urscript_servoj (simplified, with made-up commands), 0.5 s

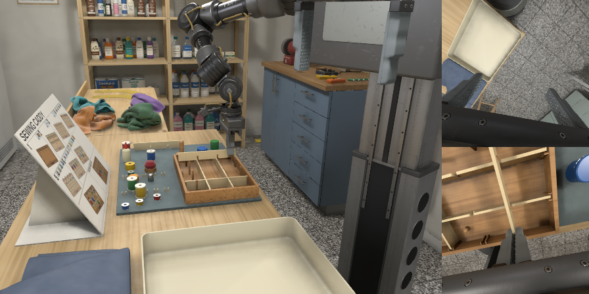R joints 56 72 -115 134 -47 -44 -20, 197 -391 74, 0 0 -100, -40 -91 0, 3. L joints 127 27 -119 98 -75 30 156, 538 245 446, 0 0 -100, 0 100 0, 110. Torso joints 877. Base. Camera 928 524 505, -57 -75 -34, -80 60 1
right: servoj([0.9732, 1.2643, -2.0038, 2.3335, -0.8251, -0.7722, -0.3577])
right: rq_move(247)
left: servoj([2.2090, 0.4789, -2.0832, 1.7045, -1.3090, 0.5287, 2.7200])
left: rq_move(0)
set_torso([0.877])
set_base([0.000, 0.000, 0.0000])

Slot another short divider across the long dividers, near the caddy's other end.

right: servoj([0.9390, 1.2550, -2.0031, 2.3013, -0.7742, -0.7775, -0.4024])
right: rq_move(255)
set_base([0.000, 0.000, -0.0001])
